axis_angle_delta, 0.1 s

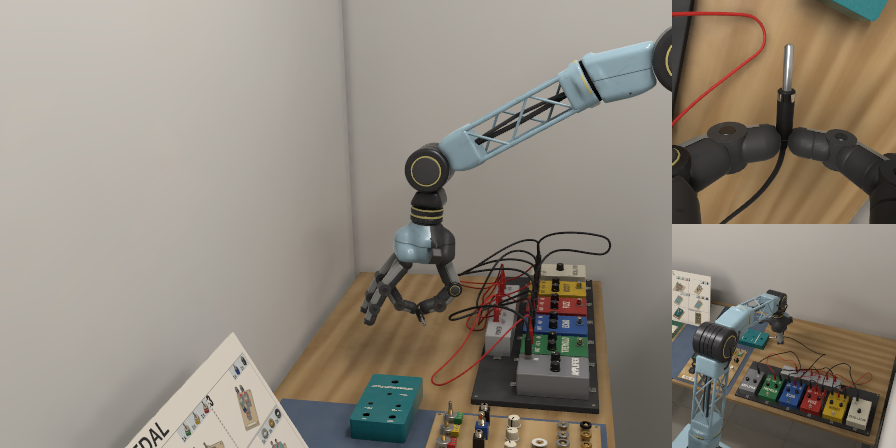R 746 70 120, 9 5 -99, 88 47 11, 4, tips 0 -15 158, 30 95 176, 0 13 161, -30 96 176. Base. Camera 241 1500 722, 41 -87 -27, -91 -41 -5

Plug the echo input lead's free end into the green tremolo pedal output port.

position: -1.1 1.4 0.7; rotation: -0.07 -0.04 1.00 13.3; gripper: 0.0; thumb: 0.0 0.7 -0.3; index: 0.0 0.0 0.0; middle: 0.0 -1.0 -0.6; ring: 0.0 0.0 0.0
base: 0.0 0.0 0.0
